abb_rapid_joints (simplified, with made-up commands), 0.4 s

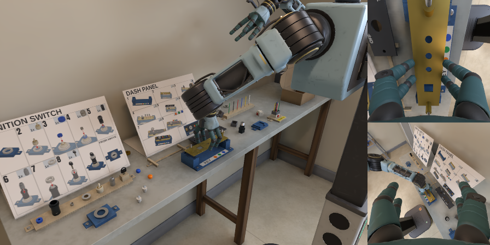R joints 56 53 -33 126 -87 76 -81, 438 -82 1311, 28 70 -66, 84 -51 -18, 112, tips 19 -66 131, 19 66 131, -19 66 131, -19 -66 131. L joints 45 28 -79 85 52 -77 57, 430 103 881, 0 0 -100, -100 2 0, 51, tips 19 33 131, 19 -34 131, -19 -34 131, -19 33 131. Torso joints 877. Base. Camera -205 855 1454, 65 -62 -44, -69 -72 1
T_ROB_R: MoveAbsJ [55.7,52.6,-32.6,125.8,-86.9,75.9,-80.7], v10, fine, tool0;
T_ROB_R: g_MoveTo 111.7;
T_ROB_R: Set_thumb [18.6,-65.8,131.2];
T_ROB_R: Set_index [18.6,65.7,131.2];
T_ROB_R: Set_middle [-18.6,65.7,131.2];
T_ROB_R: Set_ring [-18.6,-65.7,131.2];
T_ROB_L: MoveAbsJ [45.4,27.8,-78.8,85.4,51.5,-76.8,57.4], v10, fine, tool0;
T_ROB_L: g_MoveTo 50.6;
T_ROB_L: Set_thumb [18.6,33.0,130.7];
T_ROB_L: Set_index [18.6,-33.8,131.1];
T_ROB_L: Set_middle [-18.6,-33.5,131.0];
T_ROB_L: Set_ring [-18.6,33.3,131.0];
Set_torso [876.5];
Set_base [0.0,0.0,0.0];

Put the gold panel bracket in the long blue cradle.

T_ROB_L: MoveAbsJ [45.3,27.3,-78.7,84.3,51.5,-76.4,57.4], v20, fine, tool0;
T_ROB_L: g_MoveTo 35.6;
T_ROB_L: Set_thumb [18.6,21.5,128.9];
T_ROB_L: Set_index [18.6,-15.2,127.2];
T_ROB_L: Set_middle [-18.6,-14.9,127.2];
T_ROB_L: Set_ring [-18.6,14.9,127.2];
Set_base [-0.1,-0.1,0.0];
